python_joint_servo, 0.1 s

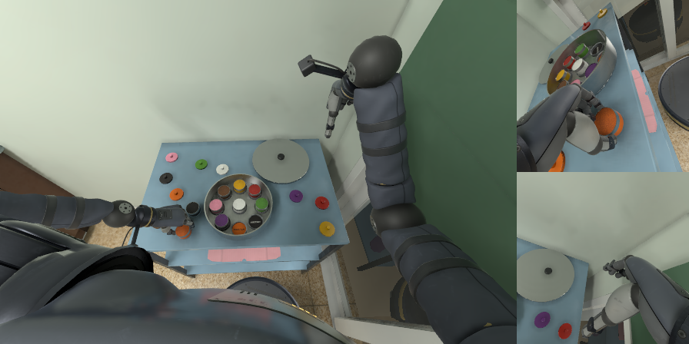R joints 52 1 -29 103 8 -115 32, 573 -54 372, 0 0 -100, 100 0 0, 96, tips 15 -12 123, 21 106 124, 4 106 125, -13 107 122, -28 104 102. L joints -5 86 -57 112 128 -6 -87, 264 342 32, 0 0 -100, -57 82 0, 30, tips 15 -15 124, 15 -77 126, 6 -43 74, -10 -40 65, -22 -39 60. Torso joints 839. Base. Camera 119 20 720, 55 15 -82, 27 -96 0
right.servo_j([0.900, 0.010, -0.509, 1.792, 0.145, -2.008, 0.555])
right.gripper.move(0.096)
right.move_thumb(0.015, -0.012, 0.123)
right.move_index(0.021, 0.106, 0.124)
right.move_middle(0.004, 0.106, 0.125)
right.move_ring(-0.013, 0.107, 0.122)
right.move_little(-0.028, 0.104, 0.102)
left.servo_j([-0.083, 1.500, -1.000, 1.962, 2.234, -0.105, -1.512])
left.gripper.move(0.030)
left.move_thumb(0.015, -0.015, 0.124)
left.move_index(0.015, -0.077, 0.126)
left.move_middle(0.006, -0.043, 0.074)
left.move_ring(-0.010, -0.040, 0.065)
left.move_little(-0.022, -0.039, 0.060)
torso.move(0.839)
base.move(0.000, 0.000, 0.000)

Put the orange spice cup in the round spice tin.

left.servo_j([-0.084, 1.501, -1.000, 1.962, 2.235, -0.105, -1.513])
left.gripper.move(0.015)
left.move_thumb(0.015, -0.021, 0.123)
left.move_index(0.016, -0.070, 0.125)
left.move_middle(0.006, -0.043, 0.073)
left.move_ring(-0.010, -0.040, 0.066)
left.move_little(-0.021, -0.039, 0.059)
